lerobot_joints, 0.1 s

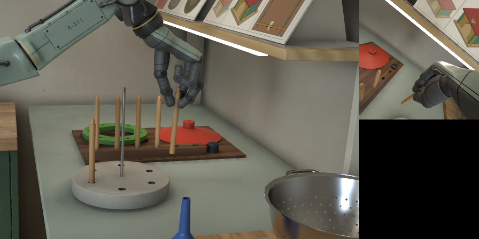R joints -6 38 87 -5 -87 7, 785 70 182, 1 0 -100, 100 -6 1, 0, tips 20 46 148, 31 64 150, 8 67 150, -13 51 70. Torso joints 733. Base. Camera 396 -1017 436, 33 91 -25, 94 -33 5
{"j1.pos": -5.6, "j2.pos": 37.7, "j3.pos": 86.6, "j4.pos": -5.3, "j5.pos": -87.2, "j6.pos": 7.3, "grip.pos": 0, "thumb_x.pos": 19.8, "thumb_y.pos": 46.0, "thumb_z.pos": 148.4, "index_x.pos": 31.4, "index_y.pos": 63.6, "index_z.pos": 150.1, "middle_x.pos": 7.8, "middle_y.pos": 66.8, "middle_z.pos": 149.7, "ring_x.pos": -13.3, "ring_y.pos": 51.1, "ring_z.pos": 69.5, "t1.pos": 733.1, "forward.pos": 0.0, "left.pos": 0.0, "turn_left.pos": 0.0}

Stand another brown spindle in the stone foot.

{"j1.pos": -1.5, "j2.pos": 34.5, "j3.pos": 94.0, "j4.pos": -2.9, "j5.pos": -91.7, "j6.pos": 3.6, "grip.pos": 0, "thumb_x.pos": 19.6, "thumb_y.pos": 51.7, "thumb_z.pos": 146.7, "index_x.pos": 30.7, "index_y.pos": 61.2, "index_z.pos": 149.3, "middle_x.pos": 7.8, "middle_y.pos": 63.6, "middle_z.pos": 148.4, "ring_x.pos": -13.3, "ring_y.pos": 50.6, "ring_z.pos": 69.9, "t1.pos": 733.1, "forward.pos": 0.0, "left.pos": 0.0, "turn_left.pos": 0.0}
